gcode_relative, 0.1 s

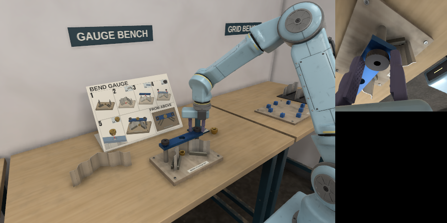R 513 45 112, 0 -1 -100, -69 -73 1, 38. Camera -10 550 492, 77 -51 -39, -56 -83 -3

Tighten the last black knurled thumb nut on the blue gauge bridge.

G91 G1 X2.1 Y0.3 Z0.0 A0.0 B0.1 C6.8 S38.5
